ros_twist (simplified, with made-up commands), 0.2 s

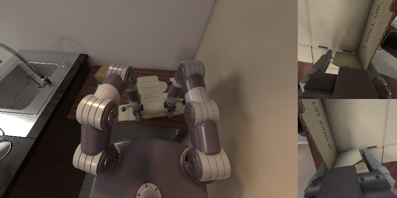R 440 -126 805, 1 1 -100, 98 18 1, 94. L 397 108 807, 1 0 -100, -98 -18 -1, 94. Base. Head 3 57. Camera 13 4 1622, 54 3 -84, 5 -100 0

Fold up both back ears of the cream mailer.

right_twist: {linear: {x: 0.072, y: -0.143, z: 0.011}, angular: {x: -0.04, y: 0.01, z: -0.43}}
right_gripper: {position: 0.078}
left_twist: {linear: {x: 0.021, y: 0.163, z: 0.012}, angular: {x: -0.01, y: 0.00, z: 0.43}}
left_gripper: {position: 0.078}
cmd_vel: {linear: {x: 0.000, y: 0.000}, angular: {z: 0.00}}
head: {pan: 0.00, tilt: 0.00}
